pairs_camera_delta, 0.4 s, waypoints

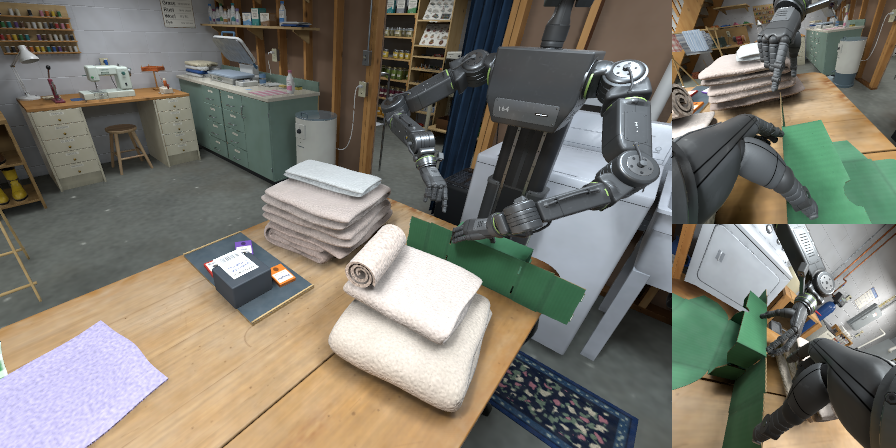R 310 -62 1035, -3 92 38, 34 37 -87, 61, tips 13 -10 103, 13 89 104, 5 37 62, -8 34 55, -18 33 50. L 406 40 965, 26 50 83, 88 22 -41, 81, tips 16 11 102, 18 -89 104, 3 -90 105, -10 -90 103, -24 -88 85. Base. Camera 654, 3 -86 -51

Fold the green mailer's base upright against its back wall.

R: position x=+0 y=+1 z=+0 grip=-1 thumb thumb_x=+0 thumb_y=+0 thumb_z=+0 middle middle_x=+0 middle_y=+0 middle_z=+0 ring ring_x=+0 ring_y=+0 ring_z=+0 little little_x=+0 little_y=+0 little_z=+0 | L: position x=+1 y=+6 z=+5 rotation rx=+0.0 ry=+0.0 rz=-0.1 grip=-7 thumb thumb_x=-5 thumb_y=-5 thumb_z=+1 index index_x=-1 index_y=+0 index_z=-1 middle middle_x=+0 middle_y=+0 middle_z=+0 | base forward=+0 left=+0 turn_left=+0.0
